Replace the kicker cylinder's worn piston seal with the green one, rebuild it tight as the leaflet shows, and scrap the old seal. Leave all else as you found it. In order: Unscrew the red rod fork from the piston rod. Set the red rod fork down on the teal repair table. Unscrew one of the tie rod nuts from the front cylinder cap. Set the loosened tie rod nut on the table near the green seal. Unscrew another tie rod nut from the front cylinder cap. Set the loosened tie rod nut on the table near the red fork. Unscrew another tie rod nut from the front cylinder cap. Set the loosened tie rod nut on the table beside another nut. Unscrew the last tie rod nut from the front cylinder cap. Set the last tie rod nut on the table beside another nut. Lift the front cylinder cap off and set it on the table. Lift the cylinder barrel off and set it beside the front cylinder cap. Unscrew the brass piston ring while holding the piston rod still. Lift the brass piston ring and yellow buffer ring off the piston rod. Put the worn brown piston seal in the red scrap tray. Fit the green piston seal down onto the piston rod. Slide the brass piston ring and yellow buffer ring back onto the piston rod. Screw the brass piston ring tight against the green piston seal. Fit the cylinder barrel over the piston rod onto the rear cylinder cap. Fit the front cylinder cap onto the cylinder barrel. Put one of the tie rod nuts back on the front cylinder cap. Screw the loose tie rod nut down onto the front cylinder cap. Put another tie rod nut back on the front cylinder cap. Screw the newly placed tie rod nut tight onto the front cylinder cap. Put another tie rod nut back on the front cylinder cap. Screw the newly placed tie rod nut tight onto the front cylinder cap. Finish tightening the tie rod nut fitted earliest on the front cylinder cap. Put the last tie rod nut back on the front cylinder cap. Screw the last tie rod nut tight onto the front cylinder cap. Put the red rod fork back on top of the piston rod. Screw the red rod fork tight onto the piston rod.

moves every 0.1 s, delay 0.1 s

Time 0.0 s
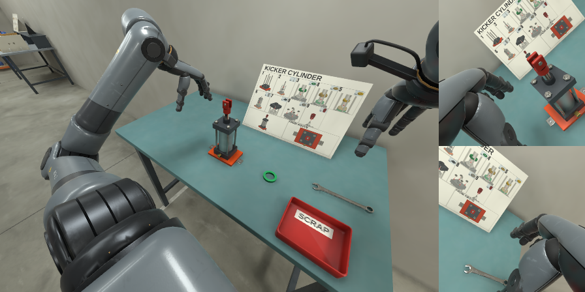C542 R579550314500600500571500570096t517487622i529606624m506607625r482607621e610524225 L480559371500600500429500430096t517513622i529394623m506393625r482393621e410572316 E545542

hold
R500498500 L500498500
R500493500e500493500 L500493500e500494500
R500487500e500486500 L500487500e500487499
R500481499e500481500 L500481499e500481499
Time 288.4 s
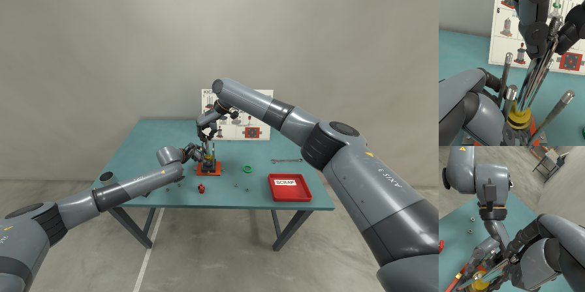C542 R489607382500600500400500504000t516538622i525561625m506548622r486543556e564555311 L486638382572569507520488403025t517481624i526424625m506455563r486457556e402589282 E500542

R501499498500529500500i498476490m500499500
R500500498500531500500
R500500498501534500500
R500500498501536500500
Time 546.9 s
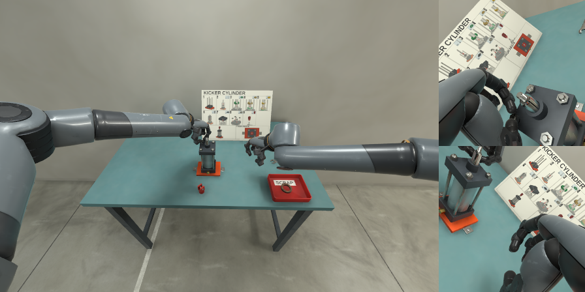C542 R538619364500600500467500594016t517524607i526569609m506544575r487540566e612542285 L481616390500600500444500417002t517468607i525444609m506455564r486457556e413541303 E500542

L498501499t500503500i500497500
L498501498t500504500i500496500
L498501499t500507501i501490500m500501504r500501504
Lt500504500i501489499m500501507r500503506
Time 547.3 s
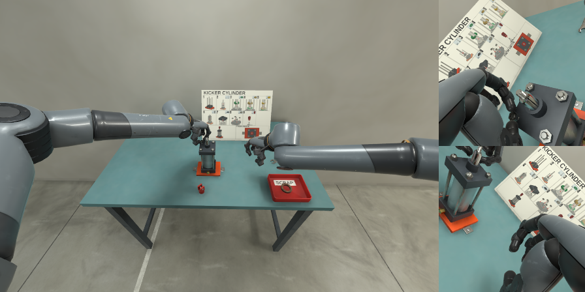C542 R538619364500600500467500594016t517524607i526569609m506544575r487540566e612542285 L481617390500600500444500417009t517472608i525439609m506456565r486458557e413541303 E500542

L500500500t501501500i501493500m500501507r500502508
Lt500499500i500499500m500500506
Lm500500504r500500504
Li500502500
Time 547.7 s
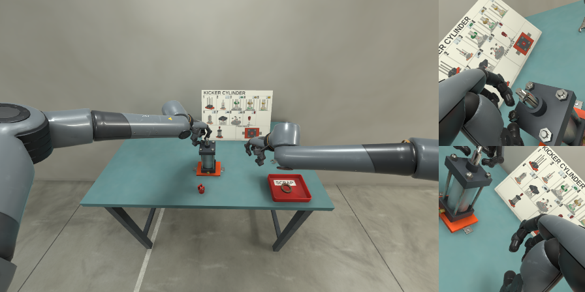C542 R538619364500600500467500594016t517524607i526569609m506544575r487540566e612542285 L481617390500600500444500417012t517474608i526433609m506457573r487460565e413541303 E500542

L503500498m500500502r500500502
L507501496
L507502495
L504504497
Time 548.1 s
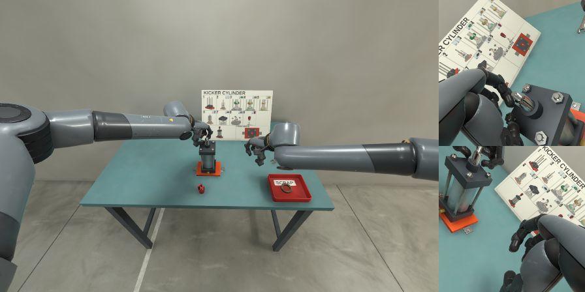C542 R538619364500600500467500594016t517524607i526569609m506544575r487540566e612542285 L483617389500600500444500417012t517473608i526434609m506457575r487460567e413541303 E500542

L501504499e503500502
L500503500e502499501
Le502498501
hold
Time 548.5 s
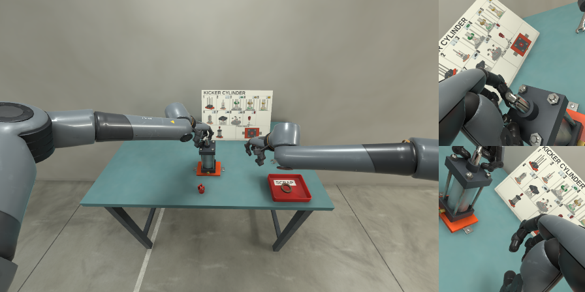C542 R538619365500600500467500594016t517524607i526569609m506544575r487540566e612542285 L483618389500600500444500417011t517473608i526434609m506457575r487460567e414540304 E500542

Lt501501500
hold
L502500501
L506496503
L504495508
L496496513
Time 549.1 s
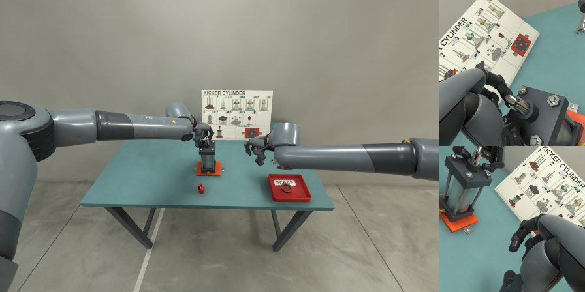C542 R538619364500600500467500594016t517524607i526569609m506544575r487540566e612542285 L485617389500600500444500417012t518474607i526434609m506457575r487460567e416540304 E500542

L488499513t499500500
L483500513t497498499
L481501507t495496498
L485503493t497497499
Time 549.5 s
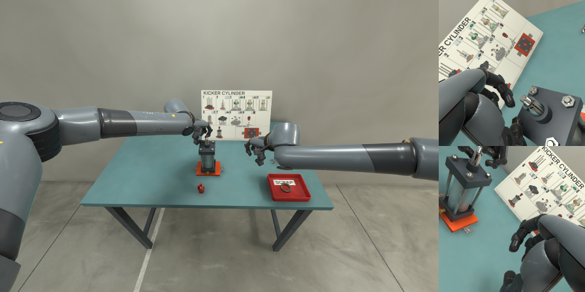C541 R538619365500600500467499594016t517524607i526569609m506544575r487540566e612542286 L480617394500600501444500417013t518475608i526434609m506457575r487460567e415541305 E500542

L493501483t499499500
L505498479
L512498483t501501500
L517501488
